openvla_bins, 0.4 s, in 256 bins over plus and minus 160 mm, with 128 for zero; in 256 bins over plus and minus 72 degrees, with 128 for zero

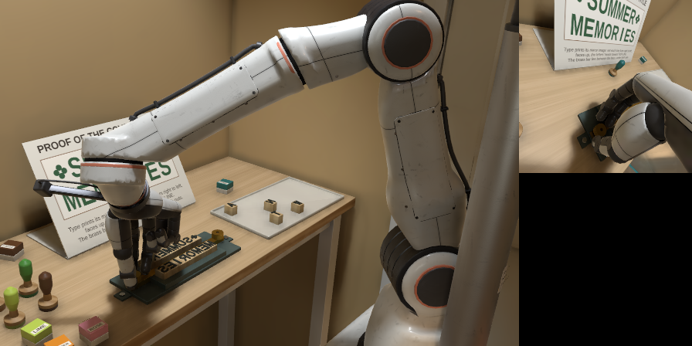R -222 174 964, -4 93 36, 8 -36 93, 28, tips 21 42 177, 34 92 178, 9 90 178, -14 57 92, -30 56 83. Base. Camera 571, 5 -93 -37

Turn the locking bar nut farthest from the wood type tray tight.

128 131 129 131 73 107 26 129 134 126 127 125 127 128 125 127 128 128 127 128 128 128 128 128 128
